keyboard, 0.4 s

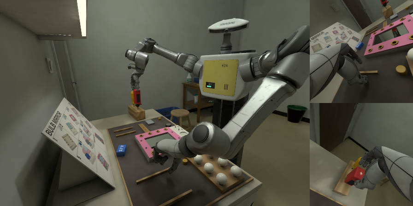R -149 194 1005, -3 100 -1, -45 0 89, 54, tips 13 15 134, 25 85 135, 7 86 135, -11 86 132. L 16 377 433, -21 97 15, 79 26 -55, 27, tips 14 -21 134, 16 -81 135, 7 -47 80, -11 -43 71. Base. Camera 426, -1 29 96, 100 5 0

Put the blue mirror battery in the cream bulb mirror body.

R> r20 L> x1
